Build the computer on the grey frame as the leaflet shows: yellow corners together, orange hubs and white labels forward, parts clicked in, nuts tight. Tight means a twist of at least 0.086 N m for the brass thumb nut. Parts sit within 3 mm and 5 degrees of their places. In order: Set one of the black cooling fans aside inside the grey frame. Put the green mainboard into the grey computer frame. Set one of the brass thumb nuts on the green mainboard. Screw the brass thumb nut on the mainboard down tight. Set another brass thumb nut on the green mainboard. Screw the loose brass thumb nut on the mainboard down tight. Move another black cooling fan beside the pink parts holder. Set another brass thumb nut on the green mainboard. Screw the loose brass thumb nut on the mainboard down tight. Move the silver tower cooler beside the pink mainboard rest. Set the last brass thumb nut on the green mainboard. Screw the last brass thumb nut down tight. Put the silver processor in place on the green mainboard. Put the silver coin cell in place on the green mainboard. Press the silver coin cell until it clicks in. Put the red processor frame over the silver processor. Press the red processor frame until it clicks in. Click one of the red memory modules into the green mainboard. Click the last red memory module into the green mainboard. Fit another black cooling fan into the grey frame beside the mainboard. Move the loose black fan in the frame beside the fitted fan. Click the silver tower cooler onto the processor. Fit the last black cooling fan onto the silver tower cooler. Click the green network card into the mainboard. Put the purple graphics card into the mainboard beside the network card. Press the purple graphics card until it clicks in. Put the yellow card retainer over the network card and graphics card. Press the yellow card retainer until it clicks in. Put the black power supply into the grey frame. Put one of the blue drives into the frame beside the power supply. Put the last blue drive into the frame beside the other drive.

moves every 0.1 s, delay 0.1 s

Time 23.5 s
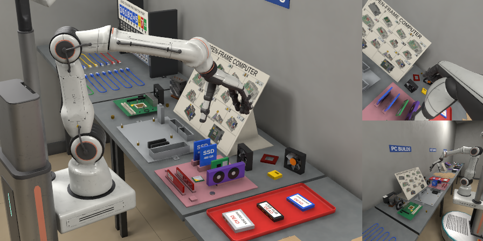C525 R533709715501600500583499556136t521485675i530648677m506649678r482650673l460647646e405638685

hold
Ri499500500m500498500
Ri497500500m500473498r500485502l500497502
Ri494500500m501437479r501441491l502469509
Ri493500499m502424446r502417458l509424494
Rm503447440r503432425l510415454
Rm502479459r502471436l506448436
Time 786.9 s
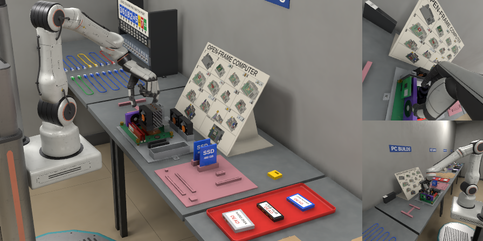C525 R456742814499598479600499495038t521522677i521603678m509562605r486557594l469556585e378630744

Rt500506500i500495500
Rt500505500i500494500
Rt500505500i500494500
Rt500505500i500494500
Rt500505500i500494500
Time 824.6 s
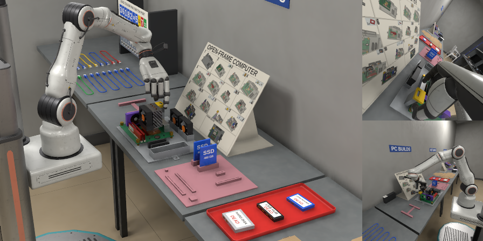C525 R472744825502600497546496411063t524512677i521631679m509562606r486557593l470555585e399639776

hold
Rt499497499
hold
R500498498
R500489499
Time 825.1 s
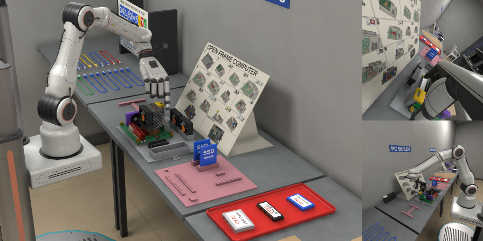C525 R472744825502600497546496411098t522484675i522645677m509562606r486557593l470555585e399639776

R500478500t500502501i500498501
R500470508499497501500t500507502i500493501
R500468519497492501500t500511501i500488500
R500477531495487501500t500513501i500488500
R500489540494484501500i500490500
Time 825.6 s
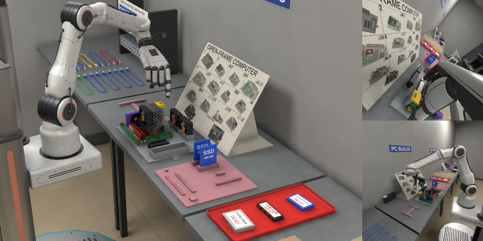C525 R472731831501600494553494416085t522492676i522634678m509562606r486557593l470556585e397638775

R501496545493482501500i500488500
R502497545493481501500i500489500
R504499543493481500500t500502498i500489500
R507501543494481499500t500508499i500488500
R511504543494481499500t500510500i500488500
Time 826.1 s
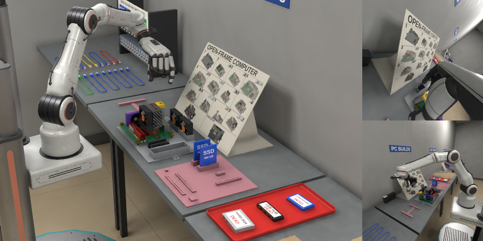C525 R474729854504598480578484440065t522502677i522616678m509562606r486557593l470556585e399646790

R515505541494480498500t500511500i500490500
R518508538494480497500t500512500
R520510535495481496500t499511500
R522512535495481496500t499511500
R523512534496482496500t500504500
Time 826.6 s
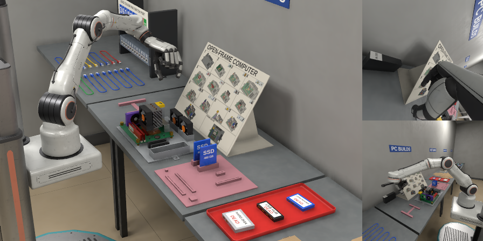C525 R484733875517594470593475474042t521520677i522605678m509562606r486557593l470556585e402657804

R523512534496482495500t501506499i501491498m500500498r500500499l500500499
R523511533496481495500t500501500i499499500m500501500r500500501l501500500
R523512534495481495500t500501500i499501500m500500501l501500500
R524512533495481495500t500512499i500492499m500500499r499500498l500500498
R524513533496481496500t500504500i500501500m500500501r499500500l499500500
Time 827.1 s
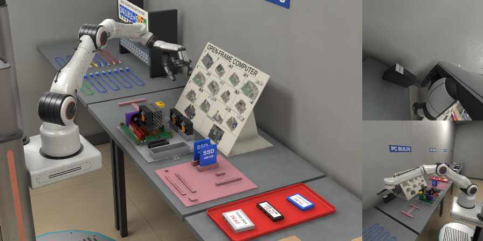C525 R497739894534588467594467509035t521525677i522603678m509562605r486557594l470555585e405669812

R523512532496481496500l500500501
R523512532496481495500m500500501
R522511531496482495500
R518508524497486496500
R513506517498489497500
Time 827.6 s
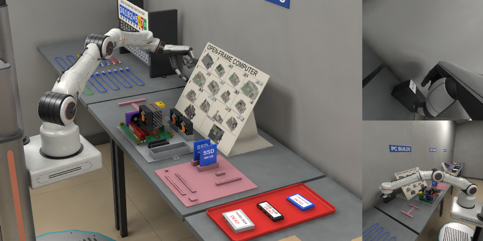C525 R510745912550582471583464542032t521529677i522603678m509562605r486557594l470556585e410681818

R507503509
hold
hold
R500499499501499500500
hold
